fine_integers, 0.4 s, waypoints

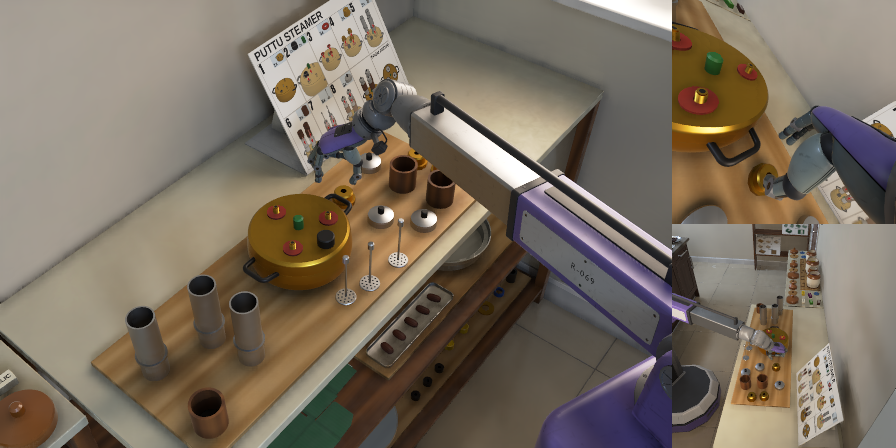R 842 130 96, 1 1 -100, 63 78 1, 56, tips 15 11 122, 23 82 123, 6 82 123, -8 31 78, -18 32 70. Base. Camera -201 689 1148, 62 -33 -71, -48 -88 -1
84208,13030,9635,10444,29595,114,5572,1547,1146,12228,2322,8233,12326,601,8202,12307,-832,3103,7812,-1798,3236,6995,0,0,0

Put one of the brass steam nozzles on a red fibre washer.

84746,10856,6712,10709,29524,-39,5449,1453,1322,12229,2322,8446,12324,601,8091,12309,-932,3103,7812,-1798,3236,7095,-8,23,-1
